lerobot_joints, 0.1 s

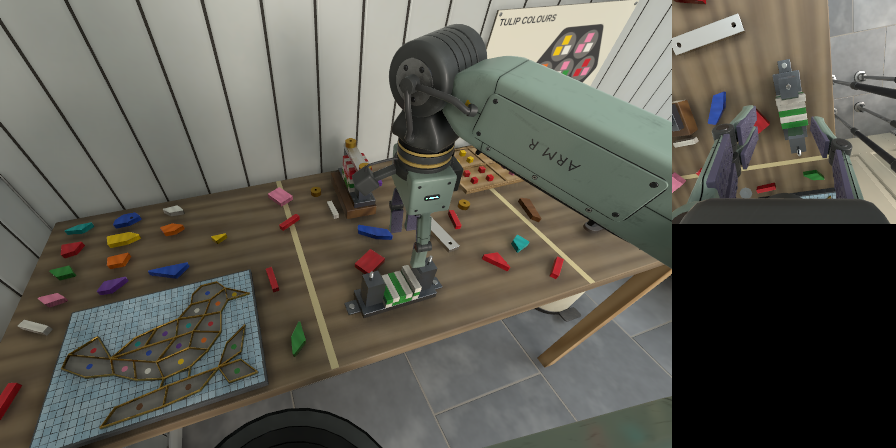R joints 105 110 -65 123 -63 101 -56, 500 -229 135, -1 -7 -100, -98 17 0, 62. Torso joints 613. Base. Camera 233 -24 485, 67 -21 -71, -30 -95 0
{"j1.pos": 105.2, "j2.pos": 109.8, "j3.pos": -64.9, "j4.pos": 122.9, "j5.pos": -63.0, "j6.pos": 100.9, "j7.pos": -56.0, "grip.pos": 52, "t1.pos": 613.4, "forward.pos": 0.0, "left.pos": 0.0, "turn_left.pos": 0.0}

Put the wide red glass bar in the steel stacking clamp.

{"j1.pos": 101.5, "j2.pos": 110.7, "j3.pos": -67.2, "j4.pos": 120.3, "j5.pos": -62.2, "j6.pos": 99.7, "j7.pos": -39.7, "grip.pos": 52, "t1.pos": 614.1, "forward.pos": -0.1, "left.pos": -0.1, "turn_left.pos": 0.0}
